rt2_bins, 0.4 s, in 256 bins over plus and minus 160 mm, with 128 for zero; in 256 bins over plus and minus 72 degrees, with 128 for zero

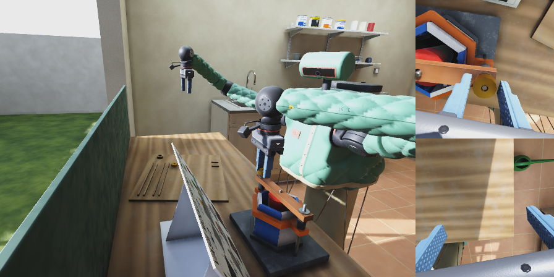R 568 -558 1174, 0 0 -100, 0 -100 0, 110. L 587 280 1035, -1 0 -100, -16 -99 0, 37. Camera 991 786 1344, -37 -87 -32, -92 38 3

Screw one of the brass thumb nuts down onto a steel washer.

0 128 128 128 128 128 128 0 128 128 128 128 128 210 169
